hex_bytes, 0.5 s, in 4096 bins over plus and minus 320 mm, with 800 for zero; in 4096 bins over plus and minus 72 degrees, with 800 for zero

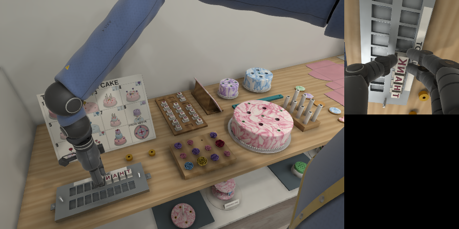R -289 657 450, -1 100 2, -44 -2 90, 15, tips 0 -19 177, 15 18 178, -15 19 179. Camera 1563, -2 64 77, 100 3 0

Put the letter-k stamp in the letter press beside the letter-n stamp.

7F98078078017ED800FE7800800800800800800800800800
